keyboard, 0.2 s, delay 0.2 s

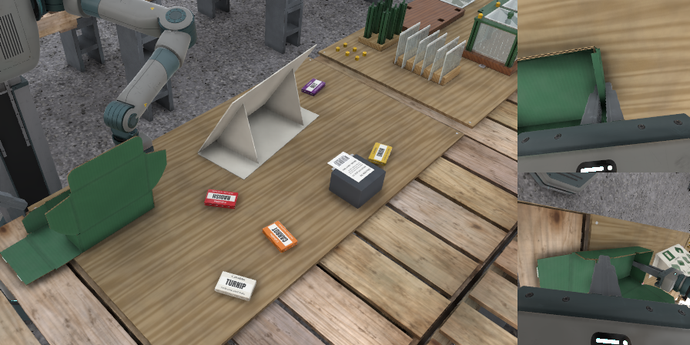R -599 981 929, 47 77 44, 54 -64 55, 0. L -334 1062 1072, 1 100 -1, 70 0 71, 9. Base. Camera 1083, 1 68 73, 100 -2 0

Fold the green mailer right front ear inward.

R> d11 f24 s13 L> x9
